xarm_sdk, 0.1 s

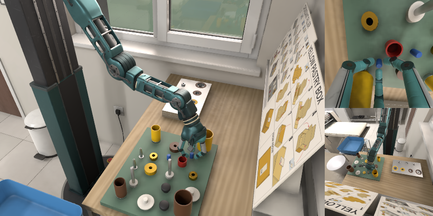R 594 -52 47, 0 0 -100, -96 29 0, 26, tips 0 -21 152, 18 11 153, -18 11 153. Base. Camera 793 -720 810, -35 71 -61, 90 44 -1
arm.set_servo_cartesian([593.7, -52.4, 46.8, -179.9, 0.2, -107.0])
arm.set_gripper_position(148)
arm.move_thumb(0.0, -21.1, 152.3)
arm.move_index(18.4, 10.6, 152.6)
arm.move_middle(-18.4, 10.6, 152.6)
base.move(0.0, 0.0, 0.0)

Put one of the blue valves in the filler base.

arm.set_servo_cartesian([593.5, -52.5, 46.8, -179.9, 0.2, -106.9])
arm.set_gripper_position(92)
arm.move_thumb(0.0, -16.1, 152.3)
arm.move_index(13.3, 7.6, 152.6)
arm.move_middle(-13.4, 7.6, 152.6)
